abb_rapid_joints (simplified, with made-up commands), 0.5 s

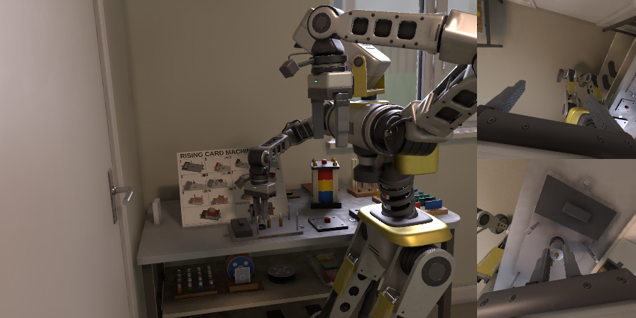R joints 22 75 -46 129 -115 82 11, 296 -302 822, 0 0 -100, 62 -79 0, 22. L joints 7 121 28 120 -45 101 -139, 269 301 1179, 0 0 -100, 0 -100 0, 110. Torso joints 404. Base. Camera 549 1037 1293, -13 -97 -19, -99 15 -6
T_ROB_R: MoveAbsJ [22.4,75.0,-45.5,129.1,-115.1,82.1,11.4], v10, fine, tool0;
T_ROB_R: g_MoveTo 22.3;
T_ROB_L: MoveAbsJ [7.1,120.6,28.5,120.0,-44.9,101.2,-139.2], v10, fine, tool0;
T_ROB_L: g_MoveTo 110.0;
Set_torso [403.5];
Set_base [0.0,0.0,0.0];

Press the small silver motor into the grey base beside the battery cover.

T_ROB_R: MoveAbsJ [21.8,74.8,-46.1,128.4,-116.0,81.1,10.7], v20, fine, tool0;
T_ROB_R: g_MoveTo 0.0;
Set_base [0.3,0.0,0.0];
